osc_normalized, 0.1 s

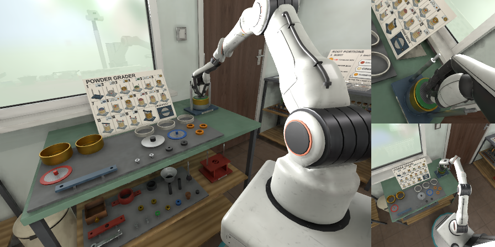R 691 -394 111, 5 -5 -100, 96 28 3, 0, tips 21 57 176, 34 75 178, 9 83 178, -14 58 86, -31 57 78. Base. Camera 56 403 392, 63 -64 -43, -73 -68 -6

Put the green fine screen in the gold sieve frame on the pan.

[0.004, 0.001, -0.014, 0.000, 0.000, 0.000, 1.00, 0.000, 0.000, 0.000, 0.000, 0.000, 0.000, 0.000, 0.000, 0.000, 0.000, 0.000, 0.000, 0.000, 0.000, 0.000, 0.000, 0.000, 0.000]
